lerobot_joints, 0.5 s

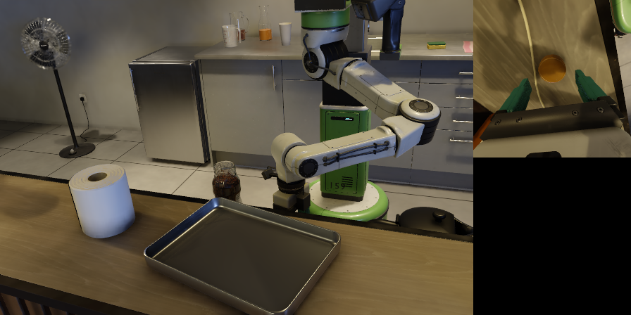R joints -56 75 96 105 -74 -88 -121, 752 4 870, 0 0 -100, -94 33 0, 88. Torso joints 413. Camera 1640 271 1528, -82 -38 -43, -38 92 -9
{"j1.pos": -55.7, "j2.pos": 74.8, "j3.pos": 95.7, "j4.pos": 104.8, "j5.pos": -73.7, "j6.pos": -88.3, "j7.pos": -120.9, "grip.pos": 94, "t1.pos": 413.5}

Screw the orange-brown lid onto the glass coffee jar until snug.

{"j1.pos": -55.4, "j2.pos": 71.3, "j3.pos": 99.9, "j4.pos": 102.2, "j5.pos": -69.3, "j6.pos": -84.7, "j7.pos": -120.4, "grip.pos": 85, "t1.pos": 412.3}
